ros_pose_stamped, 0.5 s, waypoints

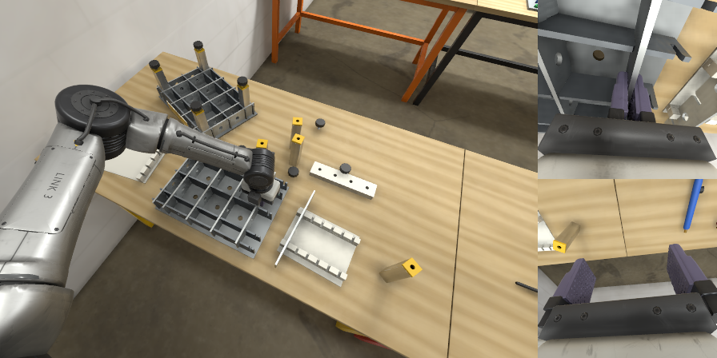R 480 -450 310, 0 0 -100, 0 -100 0, 94. L 488 164 59, 0 0 -100, -5 -100 0, 5. Base. Head 23 60. Camera 221 26 705, 46 19 -87, 39 -92 0
right_pose: {position: {x: 0.4800, y: -0.4500, z: 0.3101}, orientation: {x: 1.000, y: 0.001, z: 0.000, w: 0.001}}
right_gripper: {position: 0.0940}
left_pose: {position: {x: 0.4881, y: 0.1635, z: 0.0587}, orientation: {x: 1.000, y: -0.025, z: -0.002, w: 0.001}}
left_gripper: {position: 0.0049}
base: {forward: 0.0000, left: 0.0000, turn_left: 0.000}
head: {pan: 0.401, tilt: 1.051}

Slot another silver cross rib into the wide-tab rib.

right_pose: {position: {x: 0.4802, y: -0.4498, z: 0.3102}, orientation: {x: 1.000, y: 0.001, z: 0.000, w: 0.000}}
left_pose: {position: {x: 0.4883, y: 0.1635, z: 0.0396}, orientation: {x: 1.000, y: -0.024, z: -0.003, w: 0.000}}
left_gripper: {position: 0.0000}
